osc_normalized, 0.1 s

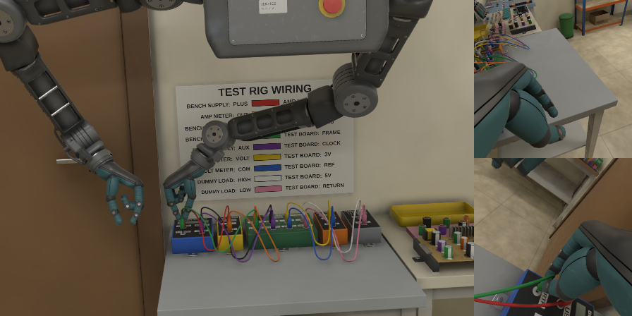R 303 255 94, -4 1 -100, 1 100 1, 0, tips 15 37 124, 17 53 126, 7 45 64, -10 43 57. L 149 369 141, -41 1 -91, 0 100 1, 6, tips 15 -32 124, 15 -62 126, 7 -43 74, -10 -40 66. Base. Camera -1296 153 610, 97 -3 -23, -4 -100 -4

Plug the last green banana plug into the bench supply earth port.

[-0.001, 0.002, -0.006, 0.000, 0.000, 0.000, 1.00, 0.000, 0.000, 0.000, 0.000, 0.000, 0.000, 0.000, 0.000, 0.000, 0.000, 0.000, 0.000, 0.000, 0.000, 0.000, 0.000, 0.000, 0.000, 0.88, 0.000, 0.000, 0.000, 0.000, 0.000, 0.000, 0.000, 0.000, 0.000, 0.000, 0.000, 0.000, 0.000, 0.000, 0.000]
